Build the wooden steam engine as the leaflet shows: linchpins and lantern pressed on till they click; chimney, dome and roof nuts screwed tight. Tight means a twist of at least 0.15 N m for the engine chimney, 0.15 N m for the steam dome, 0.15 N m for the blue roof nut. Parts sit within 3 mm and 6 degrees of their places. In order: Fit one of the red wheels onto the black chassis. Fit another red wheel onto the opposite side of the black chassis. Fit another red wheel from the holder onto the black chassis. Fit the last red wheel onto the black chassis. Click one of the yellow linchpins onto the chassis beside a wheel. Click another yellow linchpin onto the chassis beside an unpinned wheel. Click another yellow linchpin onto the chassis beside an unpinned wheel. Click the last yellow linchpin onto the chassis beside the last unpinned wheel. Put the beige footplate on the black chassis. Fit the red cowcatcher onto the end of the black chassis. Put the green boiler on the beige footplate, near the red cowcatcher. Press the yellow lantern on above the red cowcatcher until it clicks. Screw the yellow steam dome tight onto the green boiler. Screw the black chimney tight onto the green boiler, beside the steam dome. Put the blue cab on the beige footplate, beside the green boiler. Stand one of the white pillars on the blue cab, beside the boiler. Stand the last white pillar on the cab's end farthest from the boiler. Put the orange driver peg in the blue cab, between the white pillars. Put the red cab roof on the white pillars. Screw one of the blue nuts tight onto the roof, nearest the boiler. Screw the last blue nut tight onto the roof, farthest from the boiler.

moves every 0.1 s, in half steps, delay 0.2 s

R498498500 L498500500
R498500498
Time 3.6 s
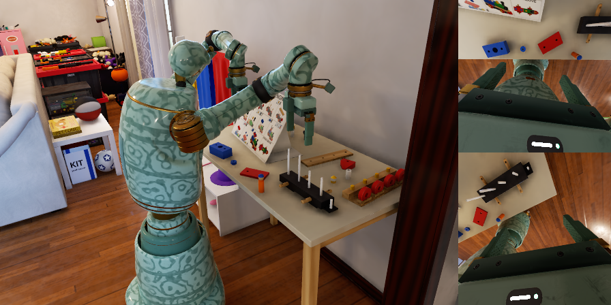C525 R542604489499600500527500404110e521582549 L499609583499600500527500404110e477551652

R492502492500502502500
R481504477498504506500 L500498500
R468506462495506512500e519514477
R455508451495508518500e526516465
R441508442495512522500e531520456
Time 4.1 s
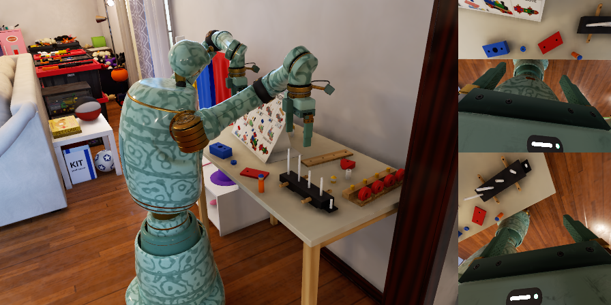C525 R541604486497600500526500403110e522582547 L499609583499600500527500404110e477551652

R428506438494514526500e535528444
R412502437496516530500e536532436
R397498442498520536500e534536428
R385490449500524540500e533542416
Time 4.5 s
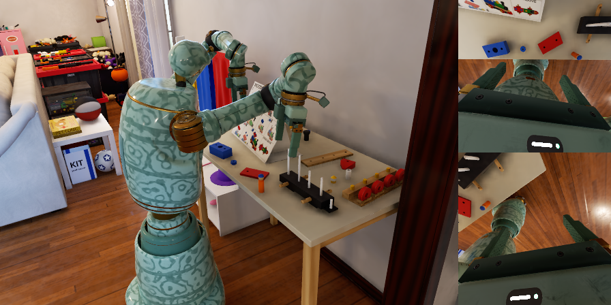C525 R528606474481598497518500402110e529587538 L499609583499600500527500404110e477551652

R378480463504526540500e530550406
R373468482508530541500e522552393
R376458503512536541500e515556389
R386450525514540539500e503556382
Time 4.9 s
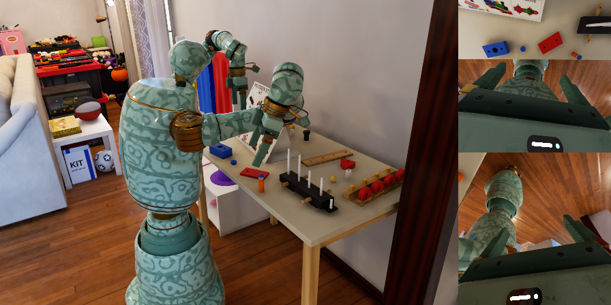C525 R504604463455589503500503400110e536596520 L499609583499600500527500404110e477551652

R401444548516544535500e489556377
R422442567518548527500e477554374
R447446581517552519500e464544372
R477454591513554511500e451536375
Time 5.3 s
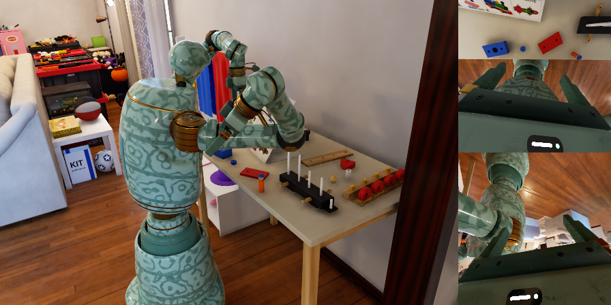C525 R479593468437572528469509405110e537607494 L499609583499600500527500404110e477551652

R506464595510556505500e439526378
R531478590502556498500e429516384
R553494581492554494500e420504391
R568510564482552493500e418492403
